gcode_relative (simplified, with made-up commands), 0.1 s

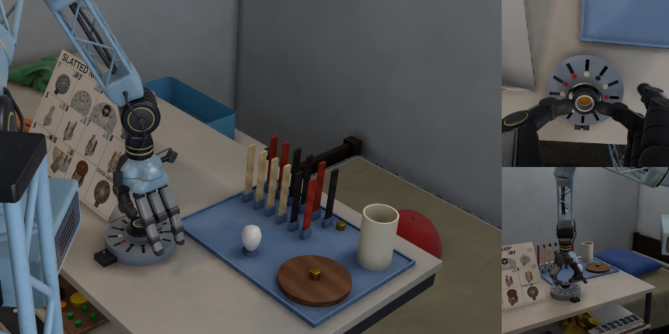R 616 -127 62, -1 1 -100, -69 -73 0, 37, tips 0 -32 158, 30 98 174, 0 28 160, -30 103 174. Base. Camera -799 -397 1053, 86 2 -51, 5 -100 5

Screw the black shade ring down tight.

G91 G1 X-0.2 Y0.5 Z-0.5 A-0.2 B-0.1 C-9.3 S21.7
